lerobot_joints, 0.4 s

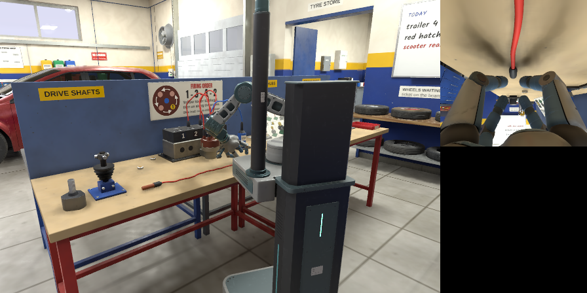R joints 52 -114 60 86 62 50 40, 486 28 53, 29 -68 -68, 84 -16 52, 38, tips 0 -28 158, 28 0 157, 0 29 157, -29 0 158. Torso joints 583. Base. Camera -919 536 500, 93 -25 -26, -27 -96 -1
{"j1.pos": 51.8, "j2.pos": -114.4, "j3.pos": 59.9, "j4.pos": 86.3, "j5.pos": 62.0, "j6.pos": 49.9, "j7.pos": 40.4, "grip.pos": 24, "thumb_x.pos": 0.0, "thumb_y.pos": -28.2, "thumb_z.pos": 157.5, "index_x.pos": 28.4, "index_y.pos": 0.0, "index_z.pos": 157.0, "middle_x.pos": 0.0, "middle_y.pos": 28.5, "middle_z.pos": 157.2, "ring_x.pos": -28.5, "ring_y.pos": 0.0, "ring_z.pos": 157.5, "t1.pos": 583.2, "forward.pos": 0.0, "left.pos": 0.0, "turn_left.pos": 0.0}

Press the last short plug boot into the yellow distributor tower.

{"j1.pos": 51.7, "j2.pos": -114.1, "j3.pos": 63.5, "j4.pos": 85.0, "j5.pos": 59.7, "j6.pos": 48.8, "j7.pos": 43.3, "grip.pos": 20, "thumb_x.pos": 0.0, "thumb_y.pos": -23.2, "thumb_z.pos": 157.5, "index_x.pos": 24.4, "index_y.pos": 0.0, "index_z.pos": 157.0, "middle_x.pos": 0.0, "middle_y.pos": 24.5, "middle_z.pos": 157.2, "ring_x.pos": -23.6, "ring_y.pos": 0.0, "ring_z.pos": 157.5, "t1.pos": 583.3, "forward.pos": 0.0, "left.pos": 0.0, "turn_left.pos": 0.0}
